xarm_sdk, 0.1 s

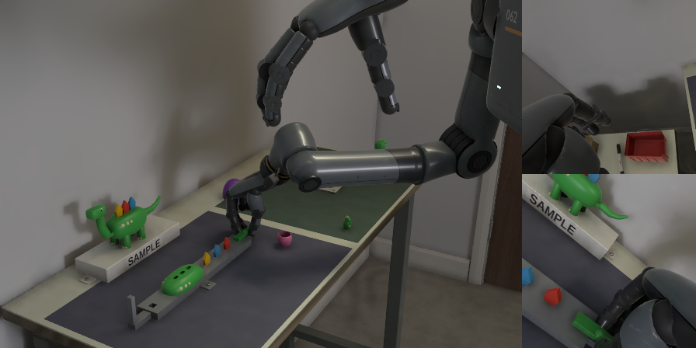R 522 -304 25, -1 0 -100, 82 -57 -1, 8, tips 17 33 124, 24 58 125, 6 59 125, -13 40 65. L 468 276 456, 0 0 -100, -100 0 0, 96, tips 17 13 122, 29 -106 123, 6 -107 125, -18 -107 121. Base. Camera 585 879 631, -7 -92 -38, -100 8 0
right.set_servo_cartesian([522.3, -303.5, 25.5, -179.7, 0.0, 55.1])
right.set_gripper_position(75)
right.move_thumb(16.8, 33.5, 123.7)
right.move_index(24.5, 58.3, 125.0)
right.move_middle(5.6, 58.5, 124.6)
right.move_ring(-13.1, 40.3, 65.4)
left.set_servo_cartesian([468.1, 275.5, 456.1, 180.0, 0.0, -90.0])
left.set_gripper_position(850)
left.move_thumb(16.9, 12.7, 121.9)
left.move_index(29.1, -106.0, 123.5)
left.move_middle(5.6, -106.9, 124.6)
left.move_ring(-18.0, -107.0, 121.0)
base.move(0.0, 0.0, 0.0)

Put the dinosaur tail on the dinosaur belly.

right.set_servo_cartesian([521.8, -303.0, 25.8, -179.6, 0.0, 55.1])
right.set_gripper_position(0)
right.move_thumb(17.7, 44.6, 120.7)
right.move_index(23.6, 52.0, 122.4)
right.move_middle(5.6, 53.6, 122.6)
right.move_ring(-13.1, 40.3, 62.4)
left.set_servo_cartesian([467.9, 275.4, 456.3, 180.0, 0.0, -90.0])
